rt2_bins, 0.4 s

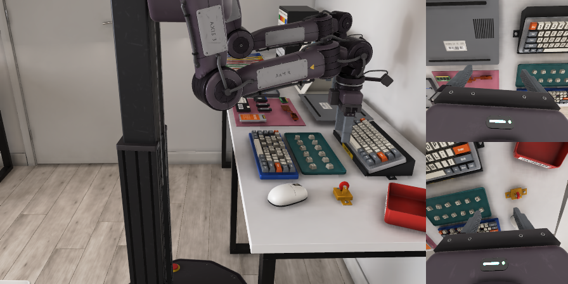R 439 -58 972, 0 0 -100, 0 -100 0, 73. L 488 373 986, 0 0 -100, 0 -100 0, 110. Base. Camera 180 -1068 1386, -7 91 -41, 100 8 0

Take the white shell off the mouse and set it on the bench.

0 103 110 89 128 129 145 86 128 128 128 128 128 128 0 128 128 128
